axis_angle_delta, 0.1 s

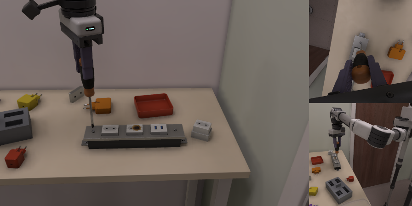R 702 28 206, 0 2 -100, 64 77 2, 28. Base. Camera 208 -280 474, 81 24 -53, 30 -95 2

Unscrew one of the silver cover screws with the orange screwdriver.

position: -0.1 0.0 -1.1; rotation: 0.14 0.94 0.32 0.1; gripper: 1.9
base: 0.0 0.0 0.0
